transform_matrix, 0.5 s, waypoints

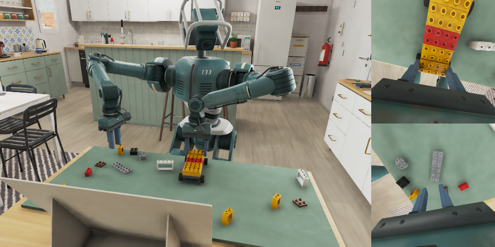R 487 -187 108, 0 0 -100, 100 3 0, 29. L 344 107 65, 1 1 -100, 24 -97 -1, 62. Base. Camera 1196 424 546, -86 -37 -36, -40 92 1
right matrix: -0.028 1.000 0.001 0.487 1.000 0.028 0.002 -0.187 0.002 0.001 -1.000 0.108; gripper: 0.029
left matrix: 0.971 0.240 0.012 0.344 0.240 -0.971 0.009 0.107 0.014 -0.006 -1.000 0.065; gripper: 0.062
base: 0.000 0.000 0.000

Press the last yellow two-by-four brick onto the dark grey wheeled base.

right matrix: -0.028 1.000 0.001 0.487 1.000 0.028 0.002 -0.186 0.002 0.001 -1.000 0.108
left matrix: 0.973 0.231 0.013 0.343 0.231 -0.973 0.010 0.106 0.015 -0.007 -1.000 0.058; gripper: 0.051
